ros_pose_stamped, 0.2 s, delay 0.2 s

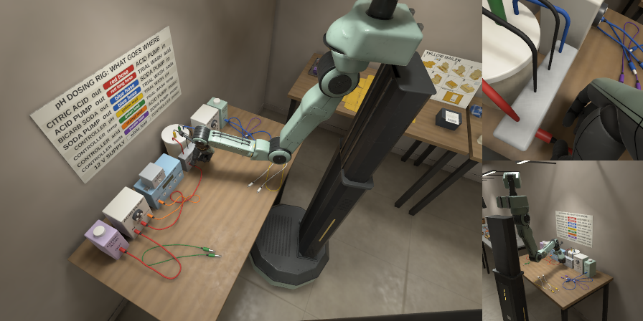R 601 0 928, 33 33 -88, -26 -87 -42, 12, tips 22 35 129, 23 79 131, 8 52 89, -13 48 80. Base. Camera 260 764 1976, 9 -62 -78, -98 -18 3
pose: {position: {x: 0.6008, y: -0.0004, z: 0.9275}, orientation: {x: -0.956, y: 0.166, z: -0.136, w: 0.198}}
gripper: {position: 0.0117}
thumb: {thumb_x: 0.0219, thumb_y: 0.0345, thumb_z: 0.1291}
index: {index_x: 0.0231, index_y: 0.0787, index_z: 0.1309}
middle: {middle_x: 0.0083, middle_y: 0.0521, middle_z: 0.0891}
ring: {ring_x: -0.0134, ring_y: 0.0483, ring_z: 0.0797}
base: {forward: 0.0000, left: 0.0000, turn_left: 0.000}

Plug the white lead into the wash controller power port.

pose: {position: {x: 0.5637, y: -0.0217, z: 0.9481}, orientation: {x: -0.962, y: 0.136, z: -0.116, w: 0.209}}
gripper: {position: 0.0119}
thumb: {thumb_x: 0.0220, thumb_y: 0.0339, thumb_z: 0.1291}
index: {index_x: 0.0229, index_y: 0.0785, index_z: 0.1309}
middle: {middle_x: 0.0083, middle_y: 0.0525, middle_z: 0.0885}
ring: {ring_x: -0.0134, ring_y: 0.0484, ring_z: 0.0796}
